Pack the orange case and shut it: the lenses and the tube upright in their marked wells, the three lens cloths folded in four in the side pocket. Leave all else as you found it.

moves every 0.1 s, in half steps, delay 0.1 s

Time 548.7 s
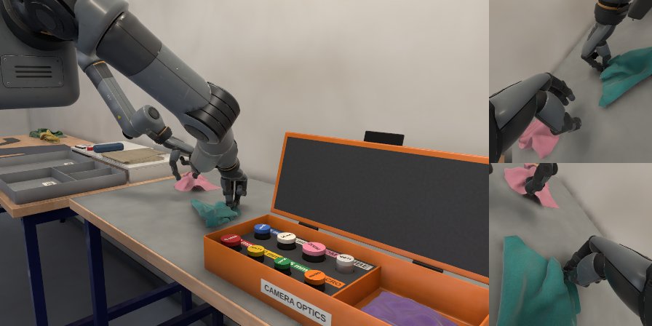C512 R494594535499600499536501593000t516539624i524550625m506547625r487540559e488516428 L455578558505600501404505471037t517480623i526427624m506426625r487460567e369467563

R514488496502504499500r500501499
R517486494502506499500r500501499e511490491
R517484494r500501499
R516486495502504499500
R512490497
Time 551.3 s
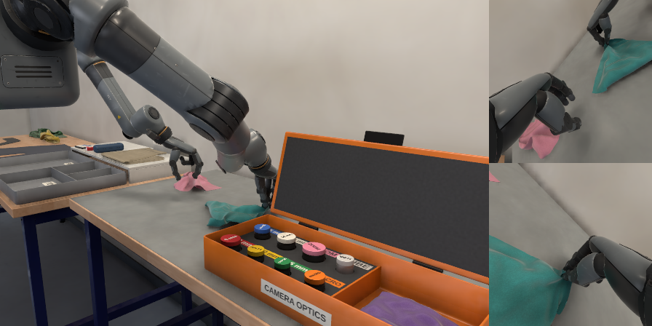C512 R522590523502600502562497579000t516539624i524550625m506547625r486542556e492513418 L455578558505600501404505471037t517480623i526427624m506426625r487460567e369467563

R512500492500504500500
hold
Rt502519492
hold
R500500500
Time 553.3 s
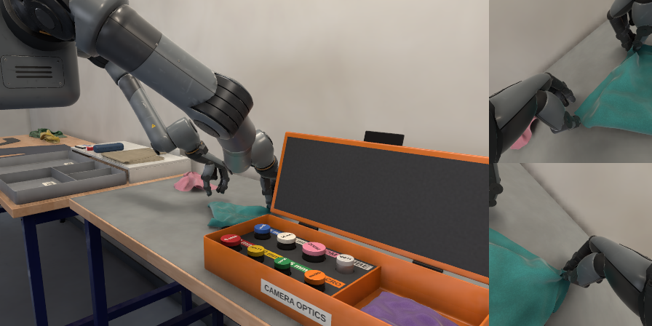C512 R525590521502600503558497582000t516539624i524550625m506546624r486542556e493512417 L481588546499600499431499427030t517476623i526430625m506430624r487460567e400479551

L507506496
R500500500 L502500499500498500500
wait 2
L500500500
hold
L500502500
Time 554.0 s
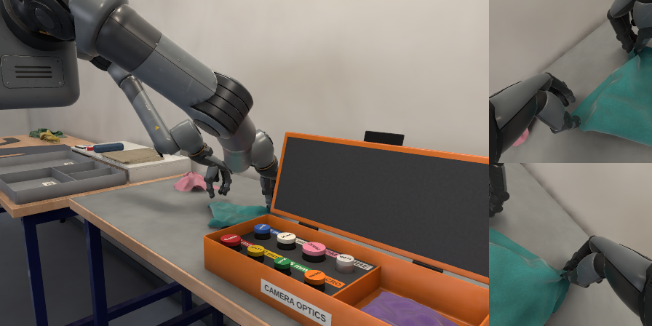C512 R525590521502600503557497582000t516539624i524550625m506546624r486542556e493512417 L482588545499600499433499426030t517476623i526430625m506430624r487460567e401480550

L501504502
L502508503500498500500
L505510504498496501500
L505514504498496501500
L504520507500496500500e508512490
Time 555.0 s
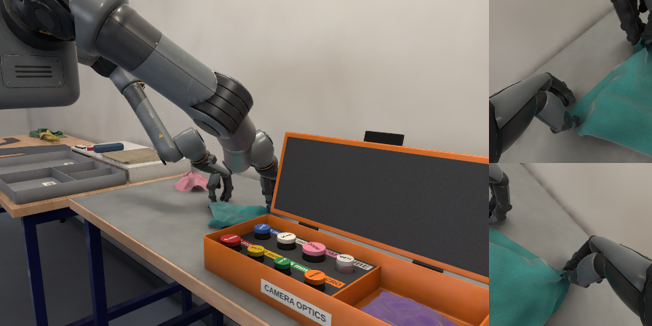C512 R525590521502600503557497582000t516539624i524550625m506546624r486542556e493511417 L483595547499600499436498424030t517476623i526430625m506430624r487460567e403485548

hold
L500502500
hold
Li500499500
hold
hold
L500504500
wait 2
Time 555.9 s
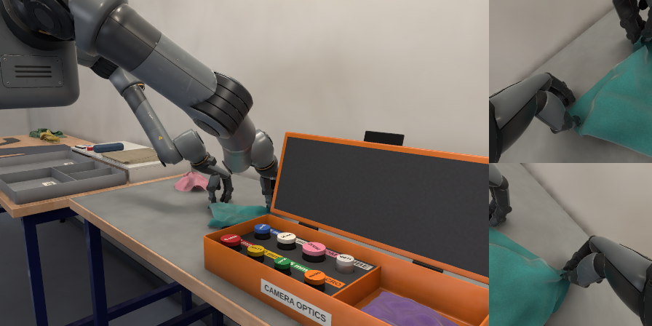C512 R525590521502600503557497582000t516539624i524550625m506546624r486542556e493511417 L483595547499600499436499424030t517477623i526431624m506430624r487460567e403486547

L498502497t500498500i500501500m500502500
L495502496t500496500i500504500m500504500
L495504496m500504500
L496504493t500496500m500504500
L495504492t500497500i499506500m500504500
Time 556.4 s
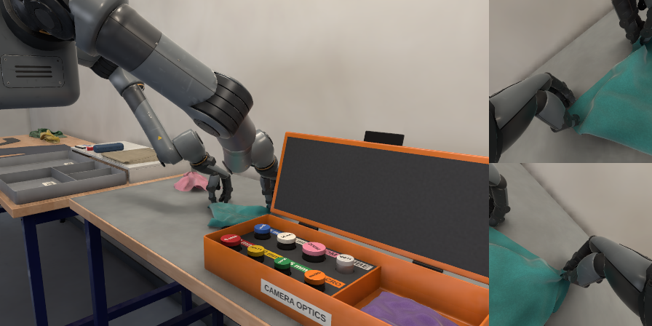C512 R525590521502600503557497582000t516539624i524550625m506546624r486542556e493511417 L482595546499600499436499423024t517473623i526431625m506434624r487460567e402486548

L493504493498500501500t500497500m500504500
L493504493t500497500i499507499m500504500
L493504493t500497500i499508499m500504500
L495504492t500497500m500504500
L495504492t500497500i499506499m500504500
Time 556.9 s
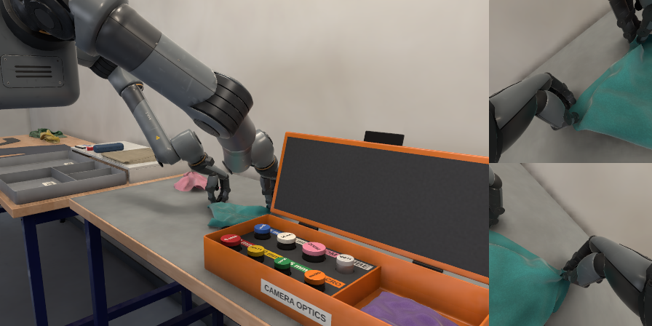C512 R525590521502600503557497582000t516539624i524550625m506546624r486542556e493511417 L481595545499600499436499423015t517469623i525436625m506439624r487460567e402486548

L495504492t500497500i499506499m500505500
L494504494t500497500i499506499m500505500
L495502496t500497500m500505500
Lt500497500i500505500m500505500
Lt500497500i500505500m500505500
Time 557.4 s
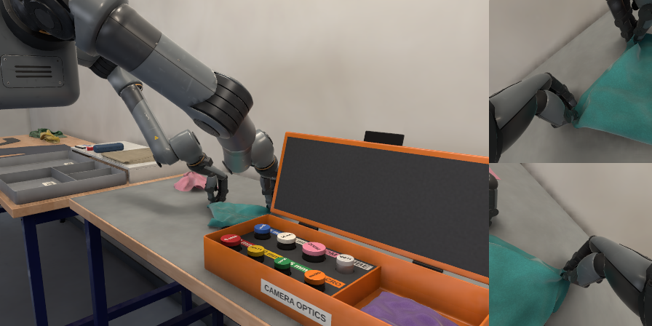C512 R525590521502600503557497582000t516539624i524550625m506546624r486542556e493511417 L480595544499600499436498423003t517464623i524442625m506447625r487460567e401486548

L499502498t499497500i500505500m500505500
Lt500496500i499506500m500505500
Lt500495500i499507499
Lt500494500i499507499
Lt500493500
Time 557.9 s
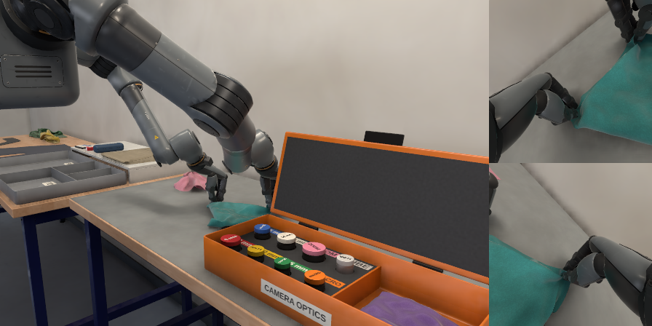C512 R525590521502600503557497582000t516539624i524550625m506546624r486542556e493511417 L480595544499600499436498423000t517462625i524449625m506450626r487460567e402486548

Lt500495498i500503499m500504498
Lt501488496i499506498m500507497r500500498
L499504498t502481493i499508497m500510495r500500497
Lt502478492i499509496m500511494
Lr500500497
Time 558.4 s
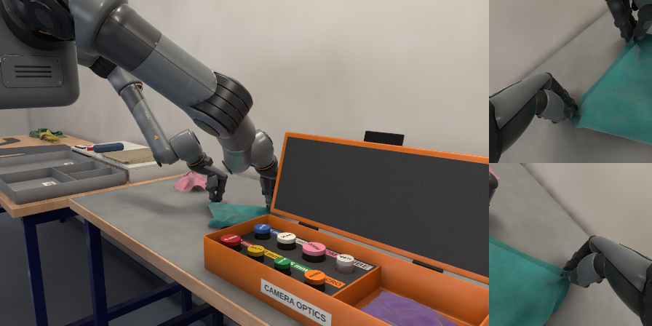C512 R525590521502600503557497582000t516539624i524550625m506546624r486542556e493511417 L480595544499600499436498423000t516461624i524452624m506451626r487460564e402486548

Lt503479492r500500497
L497502499
L498498501500502500500r500500497
L498494504502506499500
L495488508503508498500r500499497e495484508
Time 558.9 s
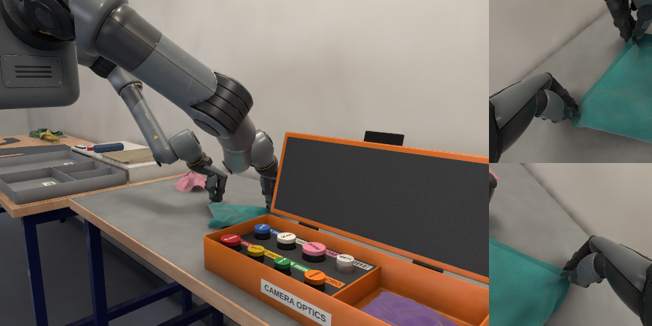C512 R525590521502600503557497582000t516539624i524550625m506546624r486542556e493512417 L480595544499600499434499425000t516460624i524451624m506451626r487460560e401485549

L495484508501508497500
L495484508501510497500r500499498
L497484509503508498500r500499498
L497488507502506499500r500499499
L498492504500504500500r500499499
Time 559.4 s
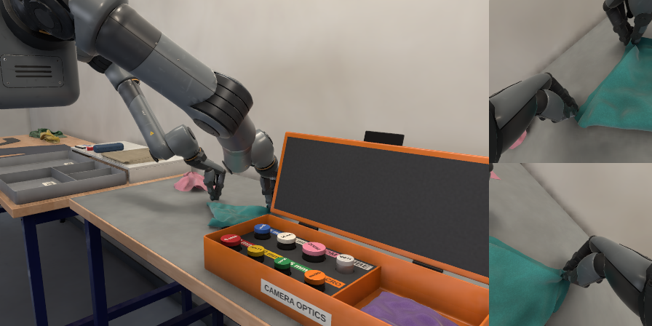C512 R525590521502600503557497582000t516539624i524550625m506546624r486542556e493511417 L479591546501600501429501429000t516458624i524450625m506454624r487458557e399482551

Lt501499500i500498500m500495501r500500501
L500500500r500501505
Li500499500r500502507
Lt500497499i500502499r500501507
Lt500498499i500502499
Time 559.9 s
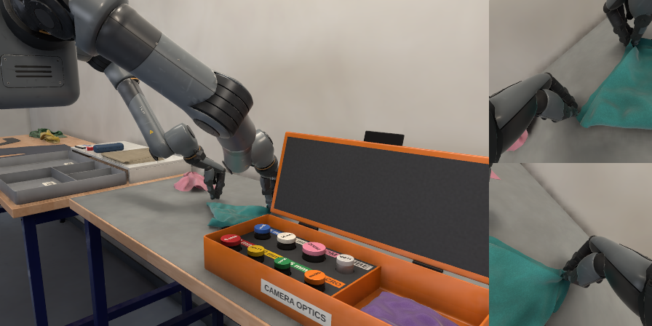C512 R525590521502600503557497582000t516539624i524550625m506546624r486542556e493511417 L479591547501600501428501430000t517459624i524447625m506450625r487460563e398481552

Lm500500499r500500503
Lt500498499
Lt501496499i500503499
Lm500501500r500500499
Lt501496499r500500498
Lm500501500
Lt500497499
Li500502500
Lt500498499
hold
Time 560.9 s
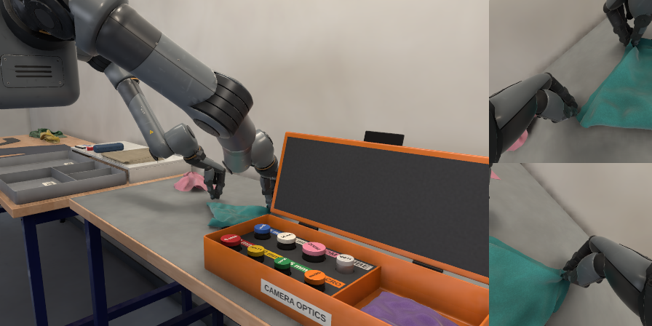C512 R525590521502600503557497582000t516539624i524550625m506546624r486542556e493511417 L479591547501600501428501430000t516458624i524447625m506450624r487460564e398481552

Li500502499r500500501
hold
hold
Lt500497499r500500499
Lt500496499
hold
Lr500500499
Lt500497499
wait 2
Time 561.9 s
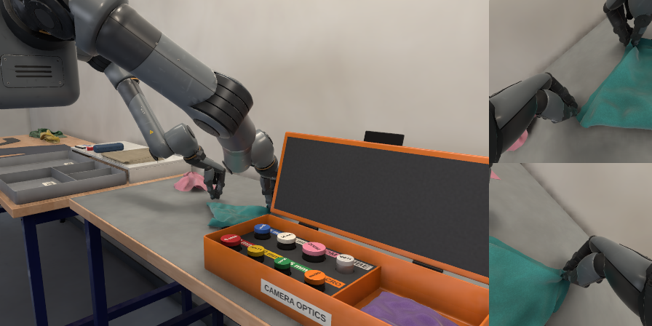C512 R525590521502600503557497582000t516539624i524550625m506546624r486542556e493511417 L479591547501600501428501430000t516458624i524447625m506450624r487460563e398481552

Lr500500501
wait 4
Lr500500499
hold
hold
L501496497500496500500t500499499i500501500m500499500
L504492495500492500500t500506500i501494500m500492500r500500502
L506492494500490500500t500515500i501486500m500488499r500500503
L503492493500488500500t500517500i501485500m500484500r500500503
L503494493498488501500i501487500m500487501
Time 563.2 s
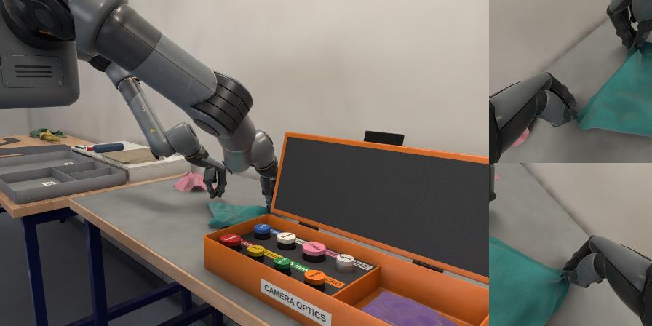C512 R525590521502600503557497582000t516539624i524550625m506546624r486542556e493511417 L480589546501600501432501426010t516467624i525439625m506441624r487460565e399481551

L503496493498488501500
L501496494500488500500i500498499
L500498493500490500500
L500500493500490500500e512500492
L501500494500490500500
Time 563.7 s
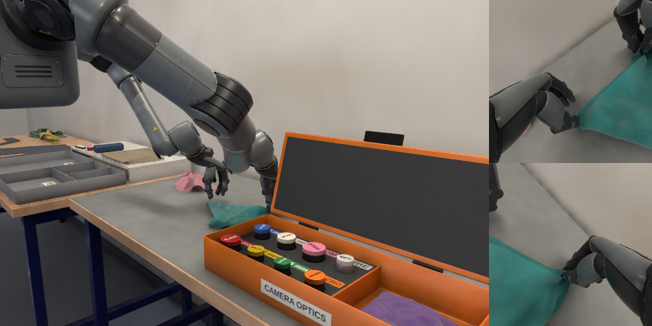C512 R525590521502600503557497582000t516539624i524550625m506546624r486542556e493511417 L480588544501600500441500419029t516476623i526431624m506431625r487460566e401481550

L501500497
L502500499500498500500
L500500500
hold
hold
L499502498
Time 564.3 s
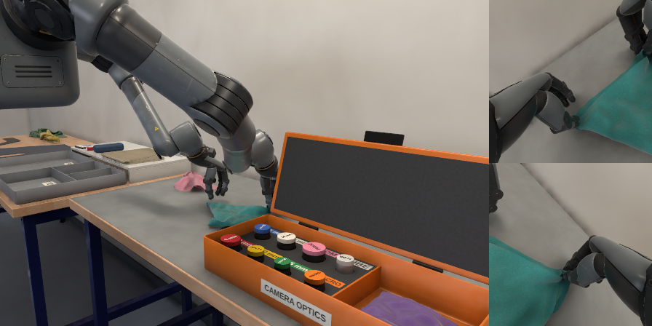C512 R525590521502600503557497582000t516539624i524550625m506546624r486542556e493511417 L480588543501600500444500417029t516476623i526431624m506431625r487460566e402481549

L499506498
L500510500
L498514501
L497518499
L497520499
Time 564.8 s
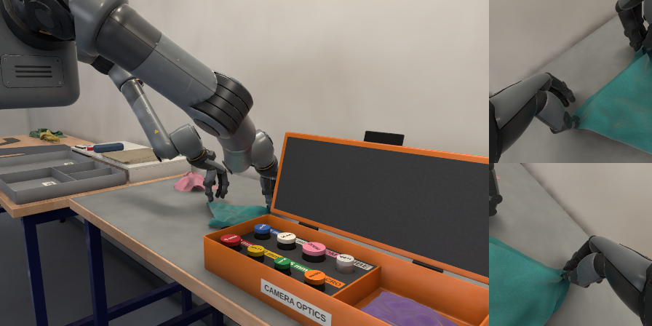C512 R525590521502600503557497582000t516539624i524550625m506546624r486542556e493511417 L480592543501600500444500417029t516476623i526431624m506431625r487460566e402484548

L500518500
L500516500
L500512500
L500508500
hold
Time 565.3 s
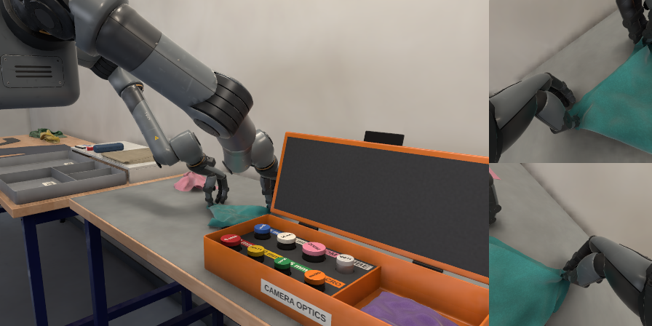C512 R525590521502600503557497582000t516539624i524550625m506546624r486542556e493511417 L480595543501600500444500417029t516476623i526431624m506431625r487460566e403487547

Lt501500501
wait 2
L499502498t500496500i500501501m500504500
L498502497t500494500i500503501m500506500
L497502495i500504500
L497502495t500494500i499506500m500506500
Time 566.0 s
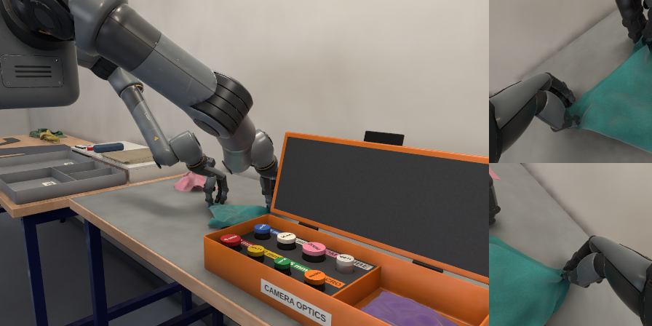C512 R525590521502600503557497582000t516539624i524550625m506546624r486542556e493511417 L480595543501600500444500417023t517473624i525432625m506435625r487460566e402487547

L497502495t500494500i499506500m500506500
L496502498t500494500i500505500m500506500
L496502498t501493499i499506499m500506499
L495502496t500492499i499506499m500506499e508496497
L497502495t500493499m500506500e508496497
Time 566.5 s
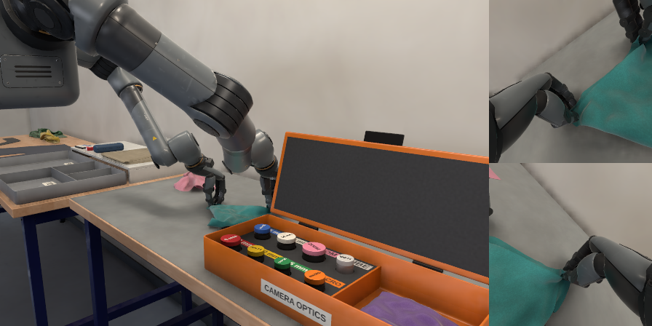C512 R525590521502600503557497582000t516539624i524550625m506546624r486542556e493511417 L479595542501600500444500417010t517467624i525440625m506443625r487460566e402487547

L498502497t500494499i500504500m500505500e502500499
L498502497t500495500i500504501m500505500
L496502493t500494499
Lt500494500i499506500m500502499
Lt500492499i499508498
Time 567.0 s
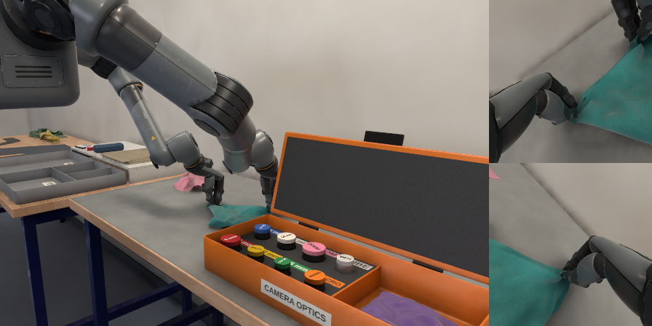C512 R525590522502600503557497582000t516539624i524550625m506546624r486542556e493512417 L478595541501600501444501417000t516462624i524445626m506447626r487460566e403486547

Lt501493498i500505498m500506497
Lt501489496i500506498m500509496r500500498
Lt502486495i500505498m500511496r500500497
Lt502482493i499507497m500513494
Lt503480493i499509497m500513494r500500497
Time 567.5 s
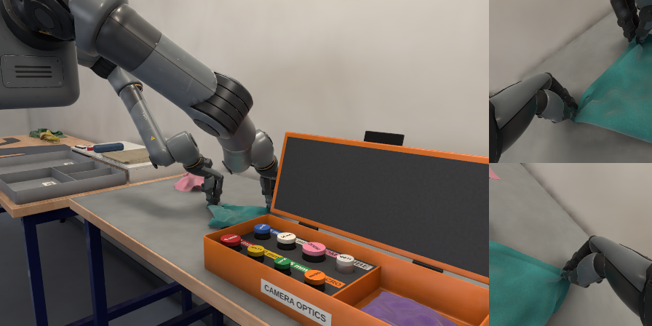C512 R525590521502600503557497582000t516539624i524550625m506546624r486542556e493512417 L478595541501600501444501417000t516460624i524451624m506447626r487460564e403486547

Lt503480492r500500497
hold
Lr500500497
Lm500513494
Lr500499497
